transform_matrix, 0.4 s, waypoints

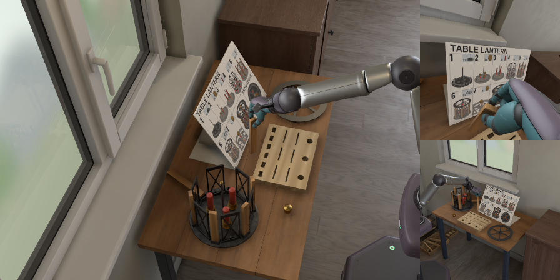R 684 -160 234, 21 14 -97, 66 -75 4, 1, tips 15 36 124, 16 58 125, 7 45 62, -10 43 56, -22 42 51. Base. Camera 411 1055 1631, 22 -60 -77, -96 -28 -5
matrix: 0.718 0.662 0.214 0.684 0.648 -0.748 0.140 -0.160 0.253 0.039 -0.967 0.234; gripper: 0.001; thumb: 0.015 0.036 0.124; index: 0.016 0.058 0.125; middle: 0.007 0.045 0.062; ring: -0.010 0.043 0.056; little: -0.022 0.042 0.051
base: 0.000 0.000 0.000

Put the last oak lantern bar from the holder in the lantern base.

matrix: 0.949 0.176 0.263 0.716 0.182 -0.983 0.002 -0.048 0.259 0.045 -0.965 0.233; gripper: 0.000; thumb: 0.016 0.047 0.120; index: 0.018 0.048 0.121; middle: 0.007 0.045 0.063; little: -0.021 0.041 0.051
base: 0.000 0.001 0.000
